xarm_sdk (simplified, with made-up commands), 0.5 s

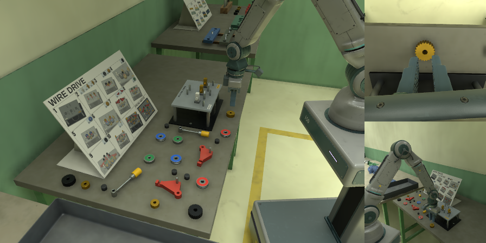R 414 -226 72, 0 0 -100, 24 97 0, 18. Base. Camera 654 746 677, -3 -81 -58, -100 4 -1
arm.set_servo_cartesian([414.0, -226.3, 71.7, 179.8, -0.2, 166.4])
arm.set_gripper_position(139)
base.move(0.0, 0.0, 0.0)

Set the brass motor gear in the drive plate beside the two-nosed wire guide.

arm.set_servo_cartesian([414.1, -227.2, 32.2, 180.0, -0.7, 165.9])
arm.set_gripper_position(371)
